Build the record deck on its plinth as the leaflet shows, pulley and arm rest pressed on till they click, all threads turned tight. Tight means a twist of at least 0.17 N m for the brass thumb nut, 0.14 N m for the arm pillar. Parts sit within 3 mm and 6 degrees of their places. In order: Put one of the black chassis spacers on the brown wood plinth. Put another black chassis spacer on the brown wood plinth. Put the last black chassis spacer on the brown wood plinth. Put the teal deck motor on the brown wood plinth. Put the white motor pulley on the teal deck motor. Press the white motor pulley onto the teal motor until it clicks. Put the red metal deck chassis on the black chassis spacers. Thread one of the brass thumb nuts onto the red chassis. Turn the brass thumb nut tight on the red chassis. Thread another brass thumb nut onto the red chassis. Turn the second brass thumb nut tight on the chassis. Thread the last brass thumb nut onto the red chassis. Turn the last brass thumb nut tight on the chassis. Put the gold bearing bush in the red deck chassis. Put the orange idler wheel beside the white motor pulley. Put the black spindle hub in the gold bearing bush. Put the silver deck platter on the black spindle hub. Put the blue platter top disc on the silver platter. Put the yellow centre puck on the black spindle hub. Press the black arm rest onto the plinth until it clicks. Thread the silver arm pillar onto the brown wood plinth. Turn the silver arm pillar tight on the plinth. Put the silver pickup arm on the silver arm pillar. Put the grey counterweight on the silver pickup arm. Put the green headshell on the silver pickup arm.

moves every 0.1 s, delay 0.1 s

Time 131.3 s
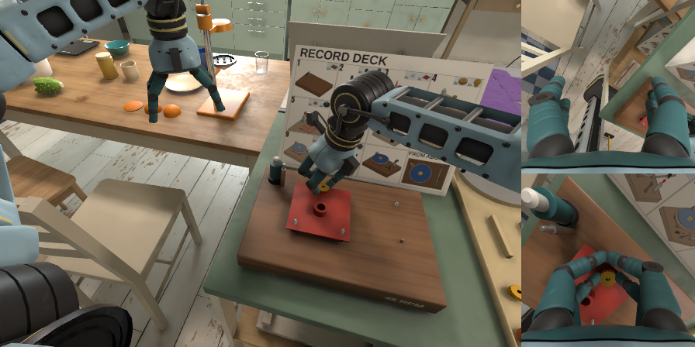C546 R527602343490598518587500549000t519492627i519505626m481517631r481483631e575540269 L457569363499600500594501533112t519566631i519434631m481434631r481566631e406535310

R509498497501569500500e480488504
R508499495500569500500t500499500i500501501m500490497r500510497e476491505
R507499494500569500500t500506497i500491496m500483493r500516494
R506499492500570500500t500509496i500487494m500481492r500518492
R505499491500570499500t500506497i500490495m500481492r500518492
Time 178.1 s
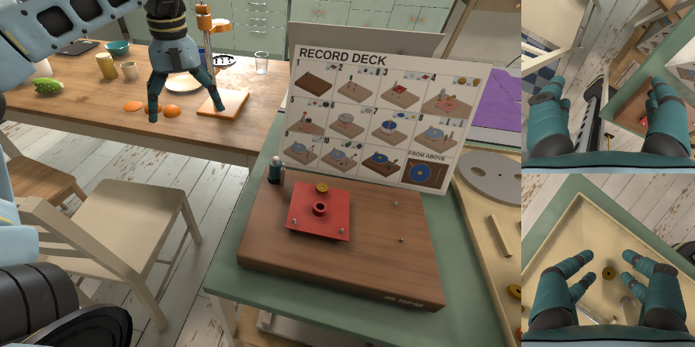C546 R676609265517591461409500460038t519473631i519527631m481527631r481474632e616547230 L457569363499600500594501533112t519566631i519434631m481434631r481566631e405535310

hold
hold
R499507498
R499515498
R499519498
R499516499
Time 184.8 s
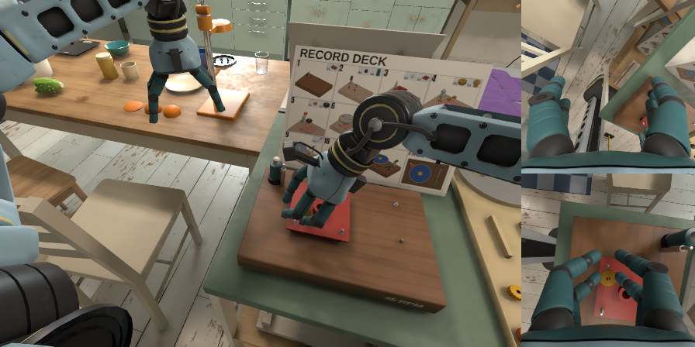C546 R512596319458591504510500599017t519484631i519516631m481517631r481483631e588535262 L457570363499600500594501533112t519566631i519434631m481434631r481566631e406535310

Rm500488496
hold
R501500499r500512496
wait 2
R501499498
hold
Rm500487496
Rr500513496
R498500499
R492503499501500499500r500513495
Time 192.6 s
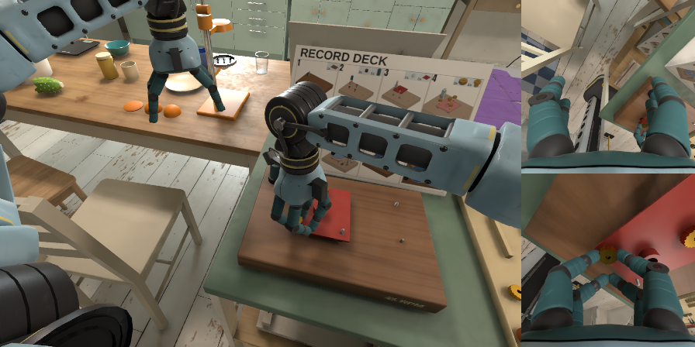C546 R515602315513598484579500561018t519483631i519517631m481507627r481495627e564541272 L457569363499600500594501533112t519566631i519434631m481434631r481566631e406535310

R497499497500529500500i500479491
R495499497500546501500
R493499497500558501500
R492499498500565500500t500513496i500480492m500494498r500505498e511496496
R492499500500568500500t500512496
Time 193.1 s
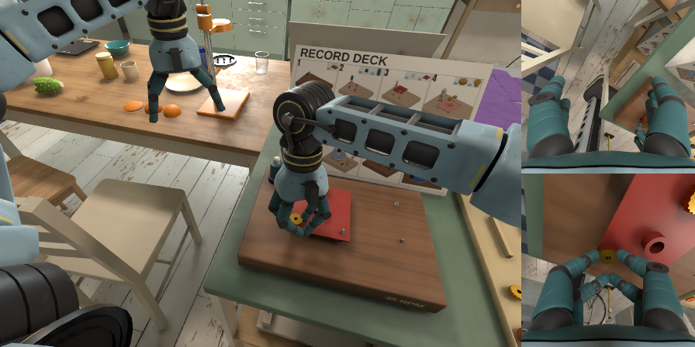C546 R513602315503598479599500515018t518483631i519517631m481507627r481495627e566542272 L457569363499600500594501533112t519566631i519434631m481434631r481566631e406535310

R492499502500568500500i500481493m500495498
R493498503500567500500t500511496i500482493m500496498r500504498
R494499505500567500500i500482493m500497498r500503498
R496499506500567500500t500509497i500483494m500498499r500502499
R497499507501568500500i500484494
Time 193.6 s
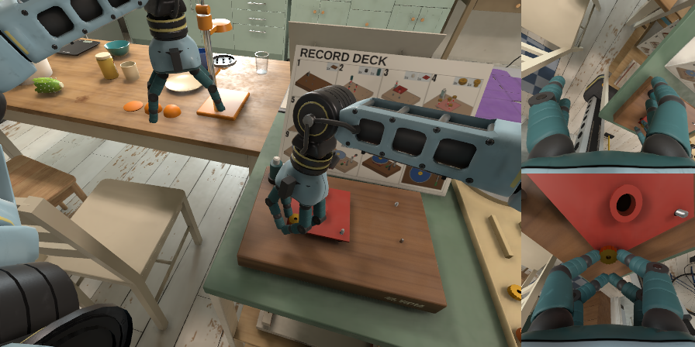C546 R509602316484598487561500421018t518483631i519518632m481507628r481494627e572538270 L457569363499600500594501533112t519566631i519434631m481434631r481566631e406535310

R499499507500568500500m500498499e504477491
R501499507500567501500
R502498507500567501500r500502499
R504498506500567500500m500498499
R505499505500568500500
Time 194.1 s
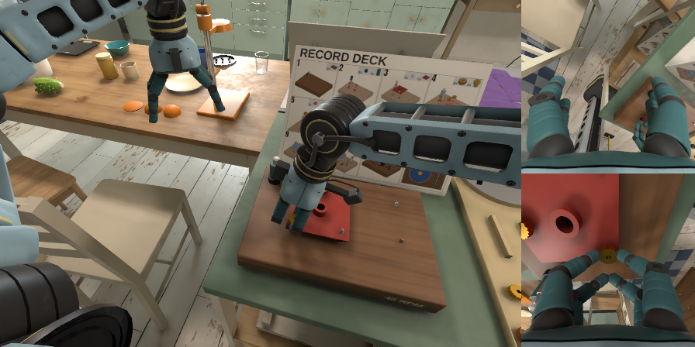C546 R508602320481598508460500408019t518483631i519518632m481507628r481494627e574528266 L457569363499600500594501533112t519566631i519434631m481434631r481566631e406535310

R507499504500568500500
R507499503500566500500
R507499501500558500500
R506499500501547500500
R504499500501529499500
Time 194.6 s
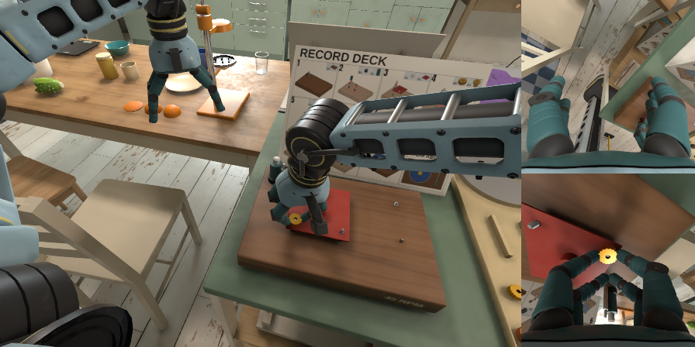C546 R511602323495598520402499479019t518483631i519517632m481508628r481494627e564517263 L457569363499600500594501533112t519566631i519434631m481434631r481566631e406535310

hold
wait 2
R500499500500500500500
Rt500508498i500488496
Rt500503500i500496499m500499500r500501500
Rt500499500i500501500m500501500r500499500
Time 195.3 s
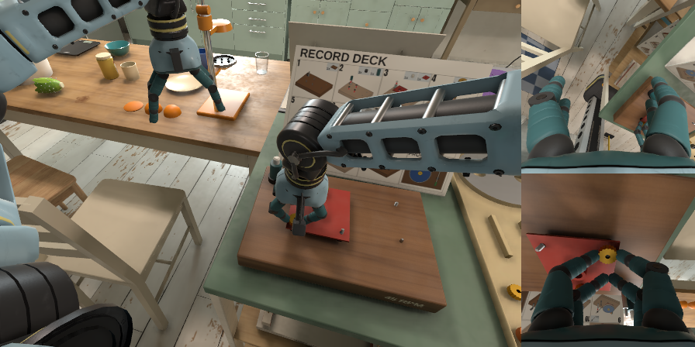C546 R513602323503598521401500513019t519482632i519517632m481508628r481494627e560515262 L457569363499600500594501533112t519566631i519434631m481434631r481566631e406535310

Rt500497499i500503500m500503500r500497500
Rt500495499i500505500m500505500r500495500
Rt500494499i500507499m500511502r500488502
Rt500497500i500504499m500512502r500487503
Rm500510502r500489502
R501499498500498500500r500493502
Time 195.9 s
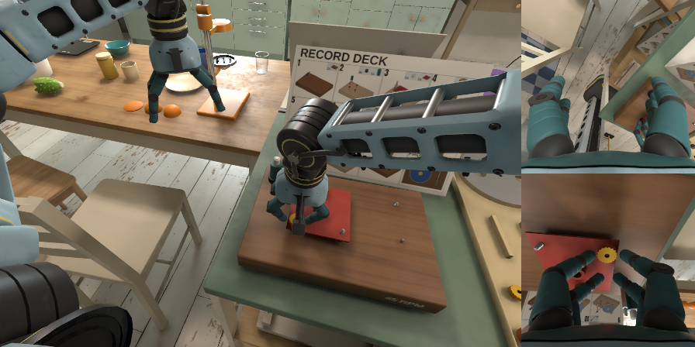C546 R513602323503598521401500513031t519476631i519523631m481515629r481486628e560515262 L457570363499600500594501533112t519566631i519434631m481434631r481566631e406535310

R499498498500486500500m500504501r500496501
R497498498500472500500
R495498498500455500500
R494498496500444500500
R493498495500438500500
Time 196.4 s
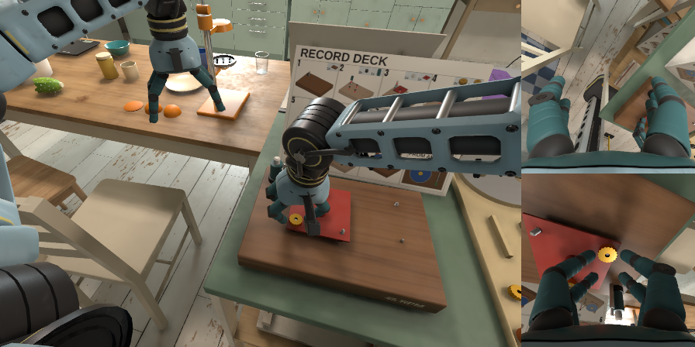C546 R512602323497598521402500482032t519476631i519524631m481523631r481477631e564517263 L457569363500600500594501533112t519566631i519434631m481434631r481566631e406535310

R493499494500436500500r500499500
R495500493500435500500
R496500492500435500500
R498499491500435501500
R499499490500435501500
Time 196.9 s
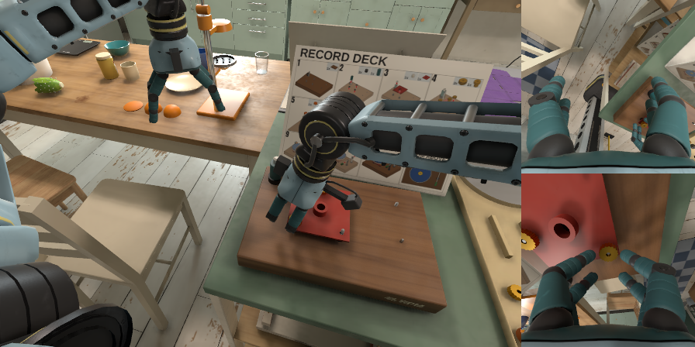C546 R508601320481598508462500407032t519476631i519524631m481524631r481476631e574529266 L457569363499600500594501533112t519566631i519434631m481434631r481566631e406535310

R501500490500435500500
R502500490500435500500
R504500491500435500500e487514508
R506499492500435500500e485510507
R507500494500435500500e483507506
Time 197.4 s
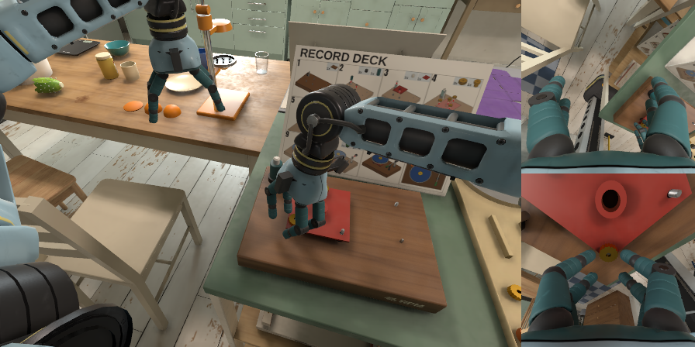C546 R509601316484598487560500420032t519476631i519524631m481524631r481476631e573538270 L457570363499600500594501533112t519566631i519434631m481434631r481566631e406535310

R508500495500436500500
R508500496500436501500
R508499498500435500500
R509500500501435500500
R508501501501437500500
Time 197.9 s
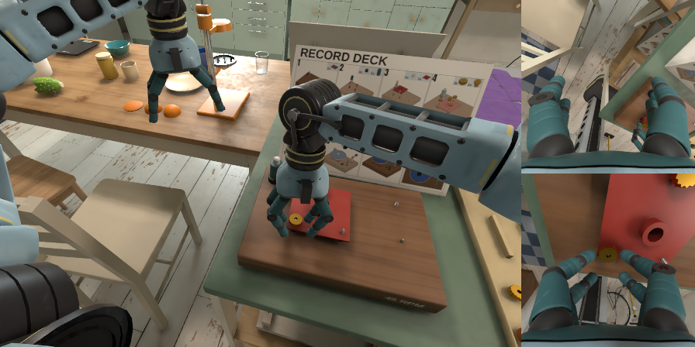C546 R513601315502598479600500509032t519476631i519524631m481524631r481476631e566541272 L457569363499600500594501533112t519566631i519434631m481434631r481566631e406535310

R507502502500444500500
R505502502500455500500
R503501501500472500500
hold
hold
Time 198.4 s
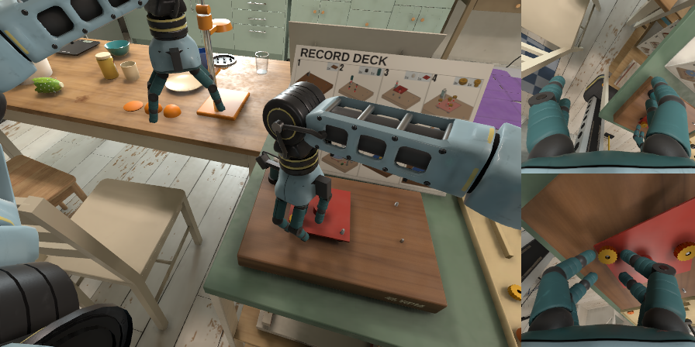C546 R516602316516598487562500578032t519476631i519524631m481524631r481476631e564541272 L457569363499600500594501533112t519566631i519434631m481434631r481566631e406535310

hold
hold
Rt500505500i500496500m500496500r500509500
hold
Rt500505500i500496500m500496500r500504500
Rt500505500i500496500m500496500r500504500
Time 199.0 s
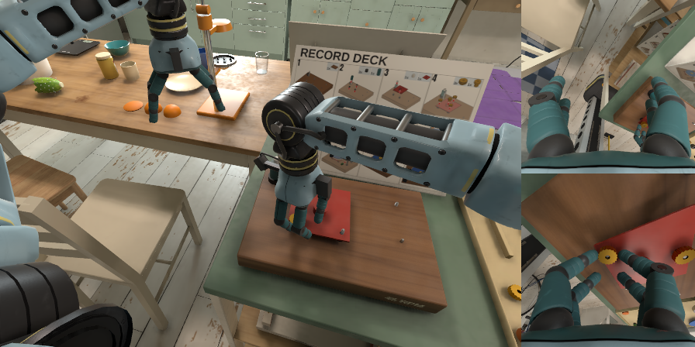C546 R516602316516598487560500580025t519480631i519521631m481521631r481483631e564541272 L457569363499600500594501533112t519566631i519434631m481434631r481566631e406535310

Rt500505500i500496500m500496500
Rt500499500i500496500m500496500
Rt500502499i500497499m500498499r500502499
Rt500508497i500490496m500492497r500509496
Rt500513495i500484493m500486494r500515493
